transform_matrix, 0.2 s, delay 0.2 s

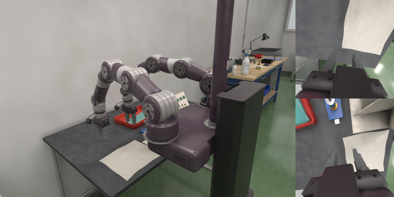R 568 -90 161, 0 -8 -100, -100 -3 0, 50. L 557 138 159, 0 0 -100, -100 -3 0, 50. Base. Camera -381 693 761, 67 -66 -34, -72 -70 -4
right matrix: 0.027 -1.000 0.004 0.568 -0.996 -0.028 -0.079 -0.090 0.079 -0.002 -0.997 0.161; gripper: 0.050
left matrix: 0.026 -1.000 0.000 0.557 -1.000 -0.026 -0.004 0.138 0.004 0.000 -1.000 0.159; gripper: 0.050
base: 0.000 0.000 0.000

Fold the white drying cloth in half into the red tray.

right matrix: 0.027 -1.000 0.002 0.569 -0.997 -0.027 -0.076 -0.091 0.076 0.000 -0.997 0.160
left matrix: 0.026 -1.000 -0.001 0.558 -1.000 -0.026 -0.002 0.136 0.001 0.001 -1.000 0.159
base: -0.029 0.033 0.001
